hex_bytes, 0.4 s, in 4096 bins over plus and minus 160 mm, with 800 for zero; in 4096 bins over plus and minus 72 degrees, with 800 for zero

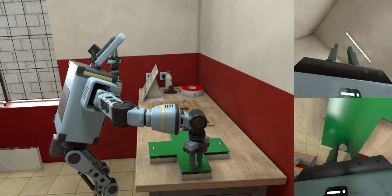R 185 570 781, 0 100 0, 81 0 59, 33. L -280 157 1796, 5 -100 7, -55 -8 -83, 30. Base. Camera 635, -1 32 95, 100 5 0

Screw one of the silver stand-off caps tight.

8008008007FF8007D9FFF800800800800800800B9D800800800
